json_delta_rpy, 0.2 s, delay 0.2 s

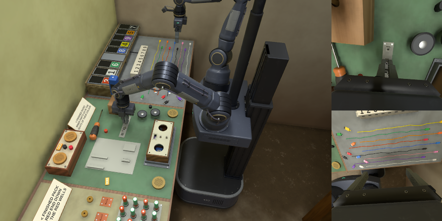R 323 -307 1092, 0 0 -100, 0 -100 0, 110. L 526 202 849, 0 0 -100, -100 -1 0, 8. Base. Camera 177 1069 1890, 10 -68 -72, -99 -17 2

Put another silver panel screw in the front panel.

{"left": {"position": {"x": -12.9, "y": 0.9, "z": 23.2}, "rotation": {"roll": 0.1, "pitch": 0.1, "yaw": -1.0}, "grip": 0.00}}
